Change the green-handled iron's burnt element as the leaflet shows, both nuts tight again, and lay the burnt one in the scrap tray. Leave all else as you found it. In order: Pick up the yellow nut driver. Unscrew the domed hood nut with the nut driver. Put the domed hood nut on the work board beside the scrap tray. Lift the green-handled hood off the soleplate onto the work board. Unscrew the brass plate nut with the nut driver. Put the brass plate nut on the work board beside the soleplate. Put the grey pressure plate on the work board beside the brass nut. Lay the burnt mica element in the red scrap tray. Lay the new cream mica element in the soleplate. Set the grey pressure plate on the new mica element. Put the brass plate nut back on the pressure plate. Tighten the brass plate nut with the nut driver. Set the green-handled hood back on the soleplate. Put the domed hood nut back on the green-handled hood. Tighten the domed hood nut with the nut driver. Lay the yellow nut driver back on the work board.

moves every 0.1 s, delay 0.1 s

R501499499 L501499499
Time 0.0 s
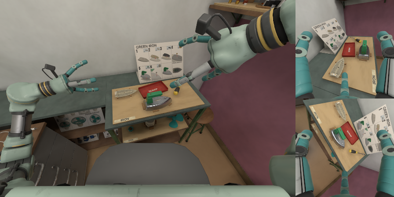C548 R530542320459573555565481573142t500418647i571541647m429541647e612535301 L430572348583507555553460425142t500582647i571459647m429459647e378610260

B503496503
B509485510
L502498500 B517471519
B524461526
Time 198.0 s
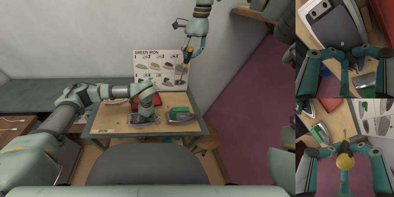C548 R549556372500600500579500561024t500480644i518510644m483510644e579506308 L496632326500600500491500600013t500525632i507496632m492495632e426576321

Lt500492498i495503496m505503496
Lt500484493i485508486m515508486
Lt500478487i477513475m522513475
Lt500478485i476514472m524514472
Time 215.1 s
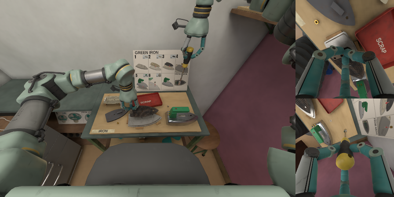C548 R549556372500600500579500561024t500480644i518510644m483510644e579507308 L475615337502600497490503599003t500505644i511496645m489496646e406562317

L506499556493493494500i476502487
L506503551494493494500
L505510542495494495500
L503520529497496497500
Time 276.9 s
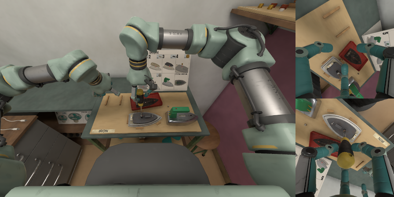C548 R489583329500600500400500490032t500476645i522512645m480512645e559528322 L449591346503588548498452588058t500537639i532482638m468482638e380549300

R501499498500444500500
R501499499500437500500
R502499499500436500500m499500500
R502499499500436500500t500498500i501500500m497501500
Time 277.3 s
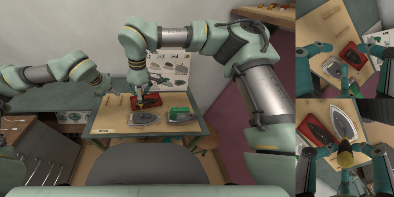C548 R489583329500600500423500436032t500476645i521512645m480512645e559525321 L449591346503588548498452588058t500537639i532482638m468482638e380549300

R501499498500436500500
R501499498500436500500t500497501i502501501m497502501
R501498498500436500500t500497501i503502501m497501501
R501498499500436500500t500497501m497501501
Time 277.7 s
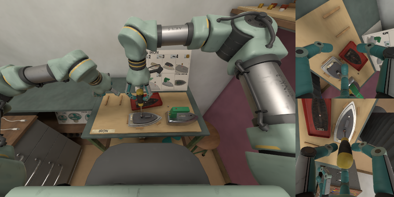C548 R489583329500600500494500400036t500474645i522512645m478513645e559521319 L449591346503588548498452588058t500537639i532482638m468482638e380549300

R501498499500436500500t500498501i502502501m498501501
R501499499500436500500
R501499499500436500500
R501499499500436500500
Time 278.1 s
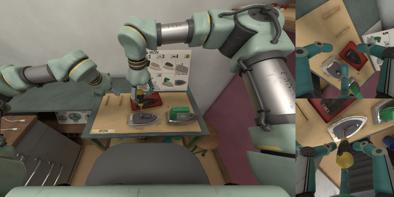C548 R489583329501600500569500428042t500471646i525515646m475514646e559518318 L449591346503588548498452588058t500537639i532482638m468482638e380549300

R501498499500436500500
R502499498500436500500
R501499498499436500500
R501499499499436500500
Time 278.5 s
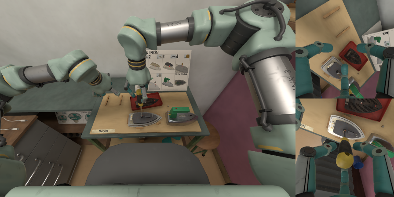C548 R489583329501600500600499501042t500471646i525515646m475515647e558516318 L449591346503588548498452588058t500537639i532482638m468482638e380549300

R501499499500436500500
R502499499500436501500
R502499499500436500500
R501498499500436500500t500501500i499499500m501499500
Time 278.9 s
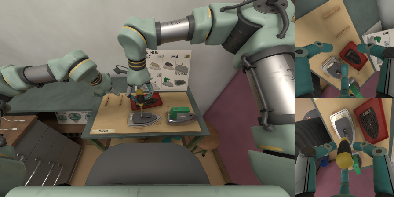C548 R489583329500600500568500574042t500471646i525515646m475515647e558514317 L449591346503588548498452588058t500537639i532482638m468482638e380549300

R501498499500436500500t500509500i492495500m504497500
R501499499500437500500t500509500
R501499499500452500500t500504500i496498500m505498500
R501499499500474500500t500503500i497498500m505498500
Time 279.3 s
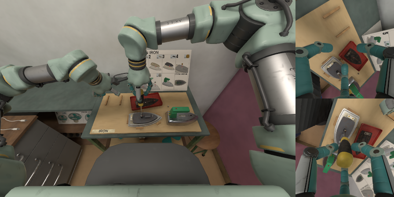C548 R489583329500600500493500600032t500477646i520512647m477513647e558513316 L449591346503588548498452588058t500537639i532482638m468482638e380549300

Rt500502499i497497498m504498498
Rt500515494i481489490m518490491
Rt500521489i474485483m525486484
R501499498500501500500t500519491i477487486m522487487
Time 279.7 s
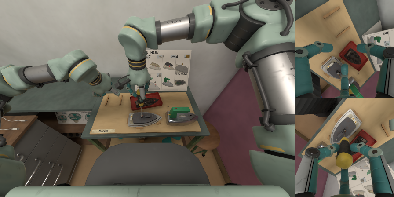C548 R489583329500600500470500595027t500479646i518510646m480512646e558513316 L449591346503588548498452588058t500537639i532482638m468482638e380549300

R501498498500517500500i479487487
R501498498500539500500
R501498499500557500500i478487487
R501499499500563500500t500520490i476486485m524485485e501508504
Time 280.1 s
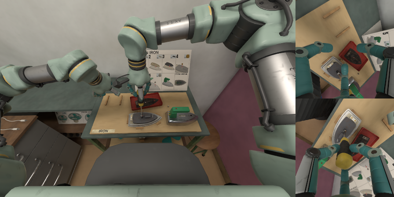C548 R489583329500600500490500600026t500480646i517510646m480512646e558513316 L449591346503588548498452588058t500537639i532482638m468482638e380549300

R502498499500565500500t500522488i473484482m526483483
R502498498501565500500t500523488i472483481m527483482
R502498498501565500500
R501498498501565500500i473484482
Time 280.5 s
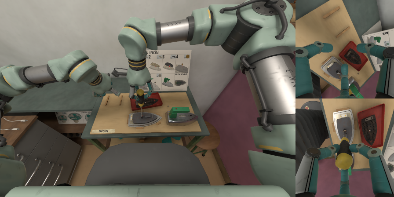C548 R489583329501600500566500575025t500480646i517510646m480511646e558515317 L449591346503588548498452588058t500537639i532482638m468482638e380549300

R501498499500565501500t500522488i474484482
R501498499500565500500
R501498499500565500500
R501498498501565500500
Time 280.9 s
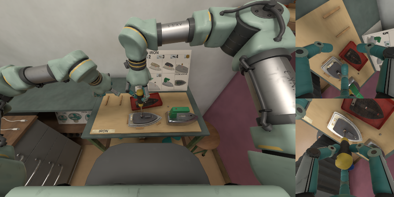C548 R490583329500600500600500502025t500480646i517510646m480511646e559517318 L449591345503588548498452588058t500537639i532482638m468482638e380549300

R501499498501565500500
R501498498500564500500
R501498499500565500500
R501498499500565500500
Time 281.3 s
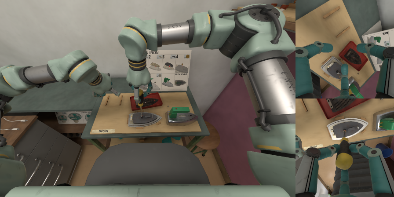C548 R489583329500600500569500428025t500480646i517510646m480511646e559519319 L449591346503588548498452588058t500537639i532482638m468482638e380549300

R501499499500565500500e500511504
R501499499500565500500
R501499498500565500500
R501498498500565500500
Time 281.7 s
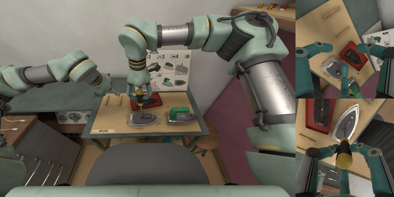C548 R489583329500600500493500400025t500480646i517510646m480511646e559522320 L449591346503588548498452588058t500537639i532482638m468482638e380549300

R501498498500565500500t500523488m527482482
R501498499500565500500t500521489i476485484m524483484
R501499499500565500500t500510496i488493494m512492494
R501499499500564500500t500499500i500500501m500501500
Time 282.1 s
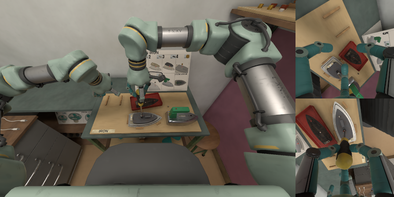C548 R489583329500600500422500438025t500480646i517510646m480511646e559525321 L449591346503588548498452588058t500537639i532482638m468482638e380549300

R501498498500548500500t500498500i501501500m499501500
R501499498500526500500t500497500i502501500m498501500
Rt500497499i503502499m497501499
R501499499t500495500i506503500m495502500
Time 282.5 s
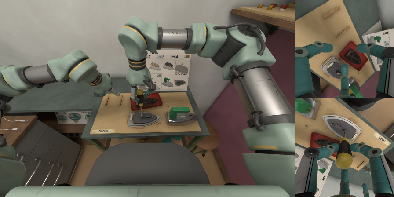C548 R489583329500600500400500496031t500477646i519511646m478513646e559527322 L449591346503588548498452588058t500537639i532482638m468482638e380549300

Rt500495500m496502500
Rt500496501m498501501
R501499499500487500500
R501499499500465500500i501501500
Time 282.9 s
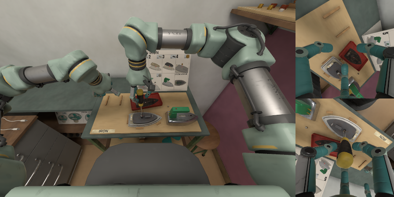C548 R489583329500600500400500497041t500472646i524514646m474515646e559527322 L449591346503588548498452588058t500537639i532482638m468482638e380549300

R501499499500446500500
R502498498500438500500
R501498498500436500500
R501499499500435500500
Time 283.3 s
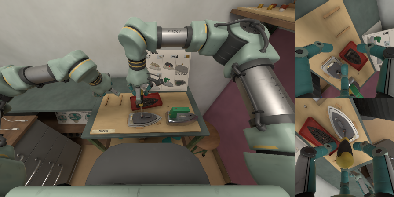C548 R489583329500600500417500444042t500471647i525515646m474515647e559525321 L449591346503588548498452588058t500537639i532482638m468482638e380549300

R501499499500435500500
R502499499500435501500
R501498498500435501500
R502499499500435500500
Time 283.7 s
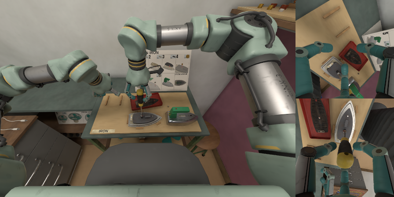C548 R489583329500600500486500401043t500471647i525515646m474515647e559521320 L449591346503588548498452588058t500537639i532482638m468482638e380549300

R501499499500435500500
R501499499500435500500
R501499498500435500500
R501498499500435500500
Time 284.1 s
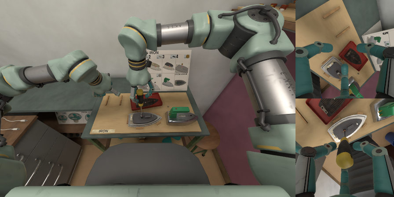C548 R489583329500600500563499423043t500471647i525515646m474515647e559518319 L449591346503588548498452588058t500537639i532482638m468482638e380549300

R501498499500436500500
R501499499500436501500
R501499498500435501500
R502499498500435500500
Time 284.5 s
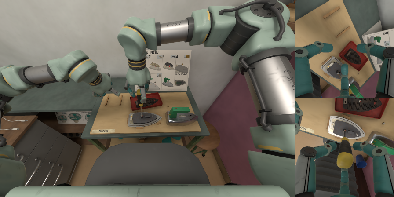C548 R489583329500600500600500494043t500471647i525515646m474515647e558516318 L449591346503588548498452588058t500537639i532482638m468482638e380549300

R502498499500435500500
R501499499500435500500
R501499499500435500500
R501499499500435500500
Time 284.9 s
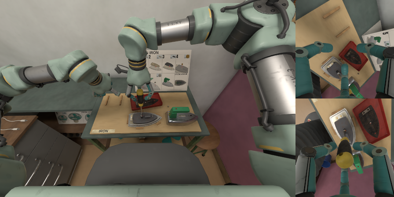C548 R489583329500600500571500570043t500471647i525515646m474515647e558515317 L449591346503588548498452588058t500537639i532482638m468482638e380549300

R501498499500435500500t500505500i493496500m505498500
R501499499500435500500i492495500
R501499499500460500500t500505500i496498500m505498500
R501499498500504500500t500505500i496498500m505497500
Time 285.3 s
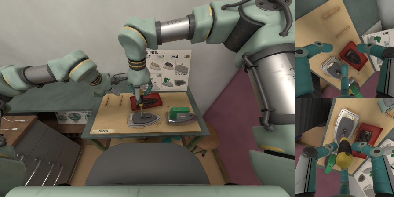C548 R489583329500600500496500600035t500474647i521512647m477513647e558513316 L449591346503588548498452588058t500537639i532482638m468482638e380549300

R501498499500543500500t500505500m504497500
R501499499500561500500t500512495i485491493m515491493e501509504
R502499499500565500500t500522488i471484481m528484481
R502499498500565500500t500523486i469483477m530483478
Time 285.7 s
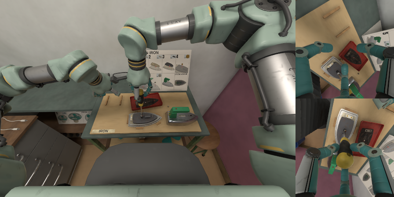C548 R489583329500600500526500597027t500479647i519511647m481512647e558514317 L449591346503588548498452588058t500537639i532482638m468482638e380549300

R502498498501565500500t500519490i473485482m526485483
R501498498501565500500t500517491i474487484m524486485
R501498498501565501500t500518491i473486483m525486484
R501498499500565501500t500518490i473486482m526486483
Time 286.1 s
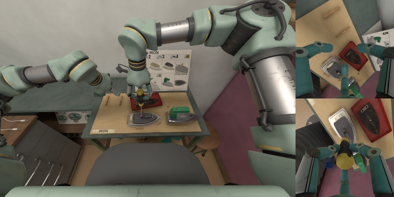C548 R490583329501600500589499546025t500480645i518510646m482511646e558516317 L449591345503588548498452588058t500537639i532482638m468482638e380549300

R501498499500565500500
R501498499500565500500
R500498499500565500500t500520490i471486481m527485482
R501498498500565500500t500521489i470485480m528485481
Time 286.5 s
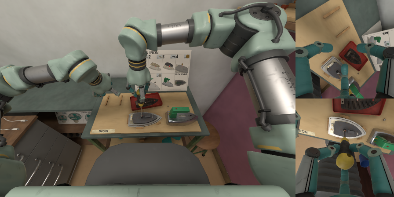C548 R489583329500600500594500466025t500480645i518509646m482511646e559518318 L449591346503588548498452588058t500537639i532482638m468482638e380549300

R501498498500565500500i470485479m529484480
R501498498501564500500
R501498499501564500500
R501498499501565500500
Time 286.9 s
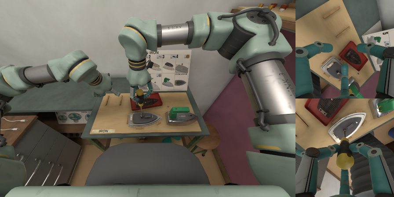C548 R489583329500600500538500408025t500480645i518509646m482510646e559520319 L449591345503588548498452588058t500537639i532482638m468482638e380549300

R501498499500565500500
R501498499500565500500
R501498499500565500500
R501498498500565500500
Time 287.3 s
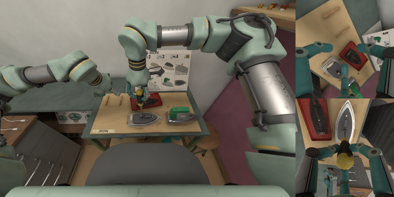C548 R489583329500600500458500409025t500480645i518509646m482510646e559522320 L449591346503588548498452588058t500537639i532482638m468482638e380549300

R502498498500565500500t500511495i483492492m516492492e500513504
R502498498500565500500t500501500i499500500m501500500
R501498499501553500500t500499500i501501500m499501500
R501499499501530500500t500497500i502501500m498501500
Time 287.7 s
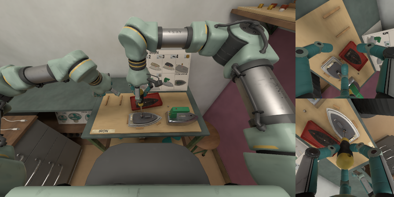C548 R489583329500600500405500470026t500479646i518510646m481511646e559526321 L449591345503588548498452588058t500537639i532482638m468482638e380549300

R501499498500511500500t500497499i502501499m497501499
Rt500494500i505503500m496502500
Ri505504500m496502500
R501499499t500496501
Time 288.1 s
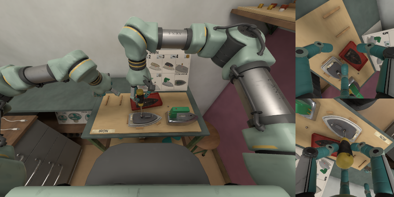C548 R489583329500600500400500497034t500475645i522511646m478513646e559527322 L449591346503588548498452588058t500537639i532482638m468482638e380549300

R501499499500487500500
R501499499500465500500m499501500
R501499499500446500500
R501499499500438500500t500499500
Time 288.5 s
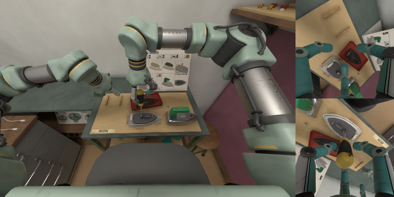C548 R489583329500600500402500480042t500471646i525515646m475514646e559527321 L449591346503588548498452588058t500537639i532482638m468482638e380549300

R501499499500436500500
R501498499500435500500
R501498498500435500500
R501499498500435500500
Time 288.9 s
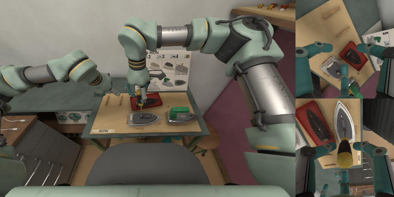C548 R489583329500600500447500415043t500470646i525515646m475515646e559523320 L449591346503588548498452588058t500537639i532482638m468482638e380549300

R501499498500435500500
R502499499500435501500
R502498499500435501500
R502498499500436500500
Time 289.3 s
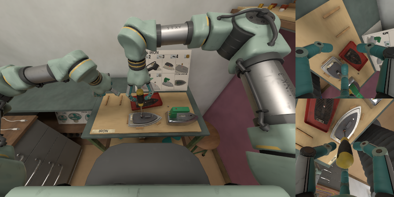C548 R489583329500600500527500404043t500470646i525515646m475515646e559520319 L449591346503588548498452588058t500537639i532482638m468482638e380549300

R501499499500435500500
R500499499500435500500
R501499499500435500500
R501499498500435500500
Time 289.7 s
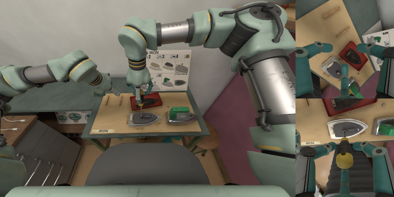C548 R489583329500600500589500455043t500470646i525515646m475515646e558517318 L449591346503588548498452588058t500537639i532482638m468482638e380549300

R502499498500435500500
R501498498500435500500
R501498499500436500500
R501499499500436500500
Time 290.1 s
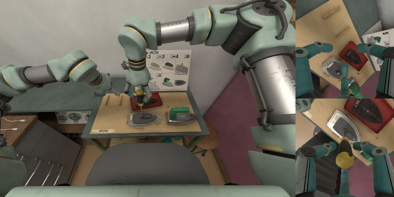C548 R489583329501600500594499535043t500470646i525515646m475515646e558515317 L449591346503588548498452588058t500537639i532482638m468482638e380549300

R501499499500435500500
R501499499499435500500
R501499499499435500500t500508500i493496500m507496500
R502499499500435500500t500503499i496498499m504498499
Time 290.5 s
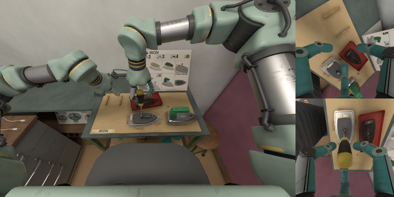C548 R489583329501600500537500593043t500470646i525515646m475515646e558514317 L449591346503588548498452588058t500537639i532482638m468482638e380549300

R502499499500460501500t500514495i483490492m517490492
R502498499500504500500t500504500i497498500m504498500
R501498499500542500500t500499501i501500501m500500501
R501498499500560500500t500511495i485491493m515491493
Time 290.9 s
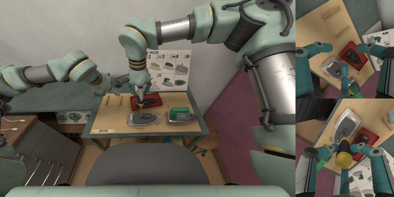C548 R490583329500600500488500599028t500477645i519511645m481511645e558513316 L449591346503588548498452588058t500537639i532482638m468482638e380549300

R501499498500565500500t500524487i470483479m529482479
R501499498500565500500t500529482i464480472m534479472e501508504
R501499498501565500500
R501498499501565500500i466481473
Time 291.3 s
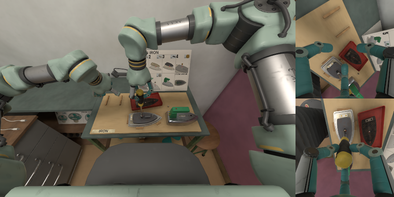C548 R489583329500600500562500578025t500478645i518510645m483511645e558514317 L449591346503588548498452588058t500537639i532482638m468482638e380549300

R501498499501565500500
R501498499500565501500t500527484
R501498498500565501500
R501498498500565500500
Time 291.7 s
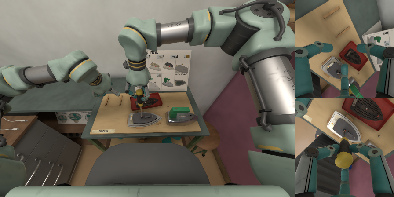C548 R489583329500600500600500507025t500479644i517510645m483511645e559517318 L449591345503588548498452588058t500537639i532482638m468482638e380549300

R501498498500565500500
R501498499500565500500
R501498499501565500500
R501498499501565500500
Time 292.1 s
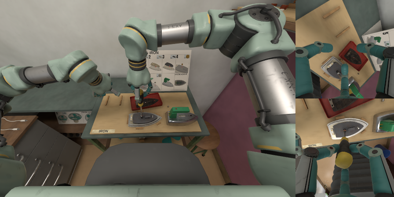C548 R489583329500600500572500431025t500479644i517510645m483511645e559518318 L449591345503588548498452588058t500537639i532482638m468482638e380549300

R501498498500565500500
R501498499500565500500
R501498499500565500500
R501498499500565500500e499512504
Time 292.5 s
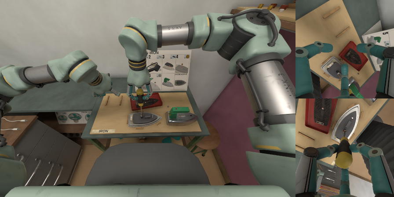C548 R489583329500600500497500400025t500479644i517510645m483511645e559521319 L449591346503588548498452588058t500537639i532482638m468482638e380549300

R501499498500565500500
R501499498500565500500m532478473
R501499499501565500500t500515493i481489489m518488489
R501498499500565500500t500501500i499500500m501500500
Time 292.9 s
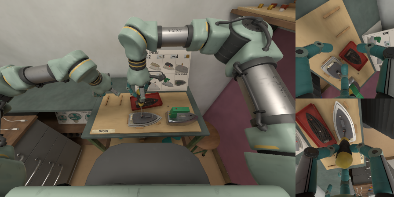C548 R489583329500600500424500434025t500479644i517510645m483511645e559524321 L449591345503588548498452588058t500537639i532482638m468482638e380549300

R501499499500552500500t500499500i501501500m499501500
R501499498500530500500t500498500i502501500m498501500
Rt500498500i502501500m498501500
hold
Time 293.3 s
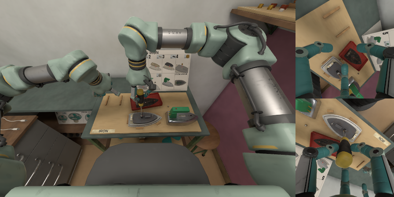C548 R489583329500600500400500495030t500476645i520511645m481512645e559527321 L449591346503588548498452588058t500537639i532482638m468482638e380549300

R502499499500500500500
Rt500499500i502502500m497501500
Rt500497501i503502501m496501501
Rt500497501i504502501m496501501
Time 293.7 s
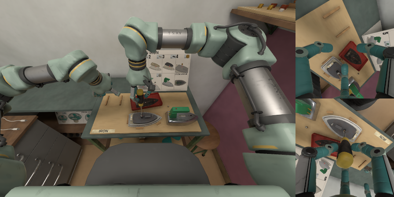C548 R489583329500600500400500497034t500475645i522513645m479513645e559527321 L449591346503588548498452588058t500537639i532482638m468482638e380549300

Rt500497501m497501501
R501498499500496500500
R501498499500477500500
R501499499500455500500t500499500
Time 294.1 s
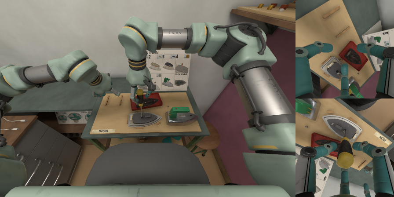C548 R489583329500600500400500493041t500471646i525514646m475514646e559527321 L449591346503588548498452588058t500537639i532482638m468482638e380549300

R501499498500441500500
R501499498500436501500
R501498498500435500500
R501499499500435500500
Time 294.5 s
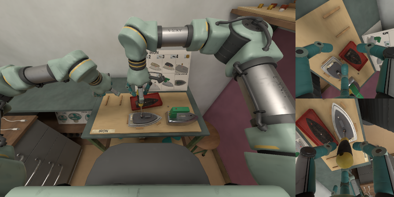C548 R489583329500600500431500428042t500471646i525514646m475514646e559524320 L449591346503588548498452588058t500537639i532482638m468482638e380549300

R501499499500435500500
R501499499500435500500
R501498499500435500500
R501498499500435501500
